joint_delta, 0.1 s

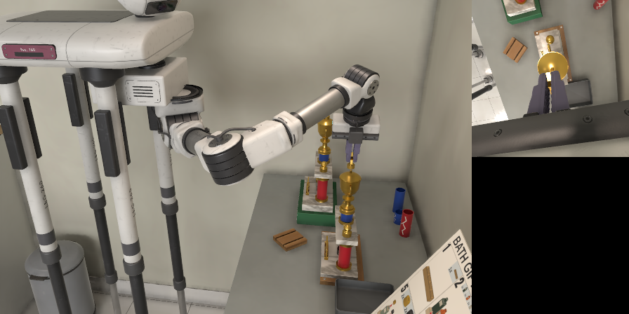R joints 61 98 -71 104 -67 95 -43, 703 -16 343, 0 25 -97, 100 2 0, 5. Torso joints 671. Base. Camera 625 -1096 856, -19 88 -44, 98 20 -3

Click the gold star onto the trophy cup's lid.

R491495490507490488509495 B500500500
